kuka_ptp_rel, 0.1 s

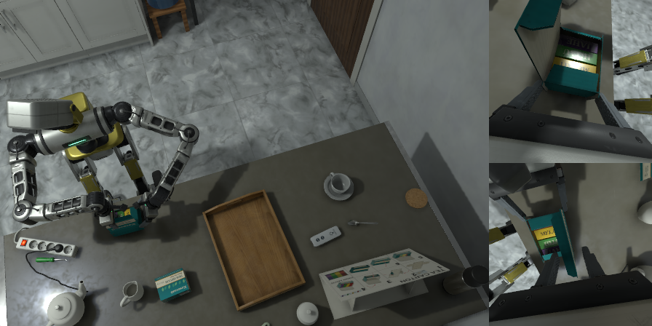R joints 88 9 -81 87 83 -98 -6, 441 26 169, 7 -1 -100, 99 -12 7, 44. L joints 65 55 -80 104 107 -59 -60, 409 119 62, -8 -64 -77, -99 12 0, 100. Torso joints 336. Base. Camera 1165 413 1784, -42 13 -90, 37 93 -4

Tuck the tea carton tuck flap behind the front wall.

R: PTP_REL {A1 -0.42, A2 0.20, A3 -3.31, A4 7.08, A5 -4.02, A6 1.73, A7 6.88}
L: PTP_REL {A1 -0.12, A2 -0.03, A3 -0.03, A4 -0.12, A5 -0.01, A6 0.08, A7 -0.16}
L: GRIP(96.0)
SET_torso({t1 1.0})
